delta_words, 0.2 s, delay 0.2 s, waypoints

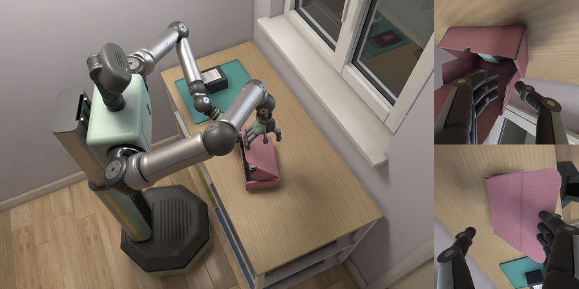R 103 1209 819, 0 100 -1, -100 0 -9, 112, tips 0 -66 145, 23 63 147, 0 63 147, -23 64 146. L 21 1320 930, 75 56 -36, 26 24 93, 28, tips 0 24 145, 23 -22 146, 0 -22 146, -23 -22 146. Base. Camera 2202, -6 83 55, 100 7 0

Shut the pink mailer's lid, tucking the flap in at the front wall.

R up 1 near 1 open 1t500500500i500499500m500500500r500500500 L left 31 up 20 away 11 tipaway 0 close 2t500499500i500500500m500500500r500500500 B500499500
